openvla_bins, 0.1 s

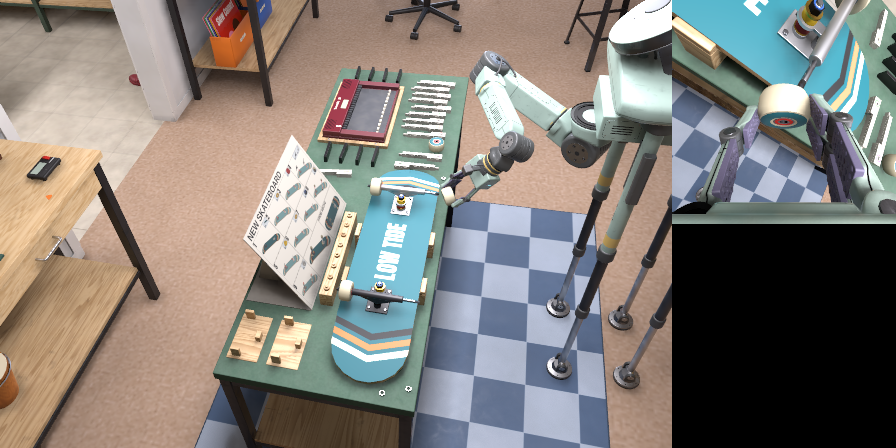R 345 -89 1752, -54 47 70, -30 -88 36, 51. Base. Camera 1346, -7 -69 -72

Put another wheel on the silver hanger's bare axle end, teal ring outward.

128 128 128 111 143 151 63 128 128 128
